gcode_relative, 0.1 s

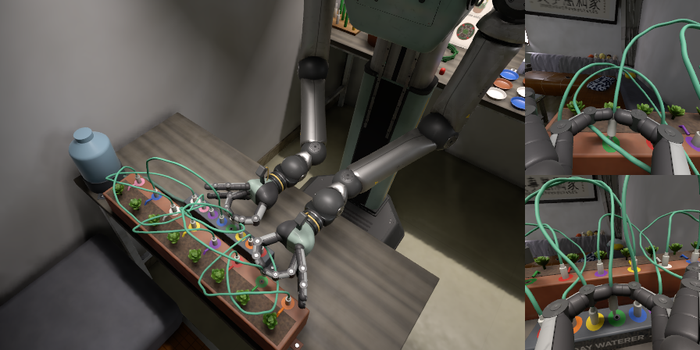R 640 -82 101, 99 -13 -2, -13 -99 1, 0, tips 0 -10 128, 23 101 130, 0 6 130, -23 103 128. L 717 88 147, 100 -6 -4, -6 -100 1, 0, tips 0 11 129, 23 -103 129, 0 -7 132, -23 -103 128. Base. Camera 969 297 855, -50 -41 -76, -64 77 0

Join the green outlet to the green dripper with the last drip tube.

T2 G91 G1 X0.0 Y0.0 Z0.0 A0.0 B0.0 C0.0 S0.0
